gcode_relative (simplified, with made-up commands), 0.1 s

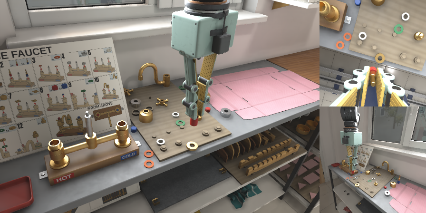R 503 274 956, -2 -4 -100, 15 -99 3, 14. Camera 109 617 1303, 71 -42 -56, -48 -87 5

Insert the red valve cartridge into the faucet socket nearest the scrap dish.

G91 G1 X4.8 Y22.9 Z4.7 A0.0 B0.0 C0.0 S9.3
